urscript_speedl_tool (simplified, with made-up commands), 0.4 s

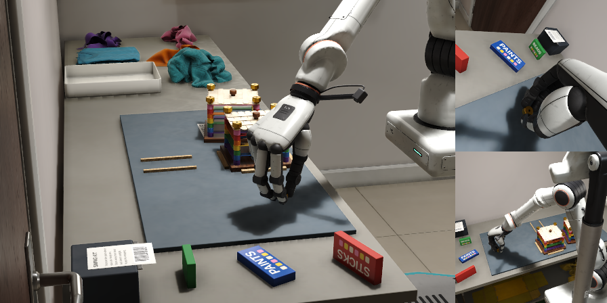R 115 638 1439, 0 100 0, -73 0 -69, 12, tips 20 49 177, 34 81 178, 9 83 178, -14 59 81, -31 59 73. Base. Camera 711, 0 36 93, 100 0 0

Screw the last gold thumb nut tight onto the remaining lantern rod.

speedl(in_tool([-0.041, -0.046, -0.020, 0.01, 0.01, -0.30]), a=5)
rq_move(254)
set_thumb([0.000, 0.000, 0.000])
set_index([0.000, 0.000, 0.000])
set_middle([0.000, 0.000, 0.000])
set_ring([0.001, 0.003, -0.002])
set_little([-0.001, 0.001, -0.003])
set_base([0.000, 0.000, 0.000])
